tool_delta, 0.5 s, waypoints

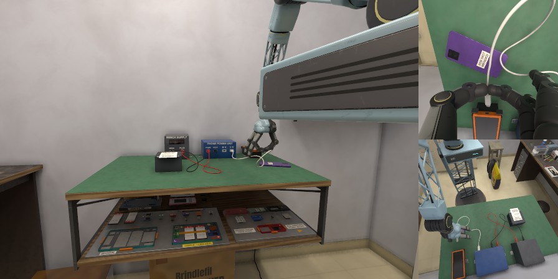R 302 188 1016, 3 100 7, -99 4 -13, 0, tips 0 -12 159, 30 94 177, 0 7 161, -30 94 177. Camera 1076, 0 12 99, 100 -1 0

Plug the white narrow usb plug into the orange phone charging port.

R468503520509513503500t500508495i500500500m500488493r500500500
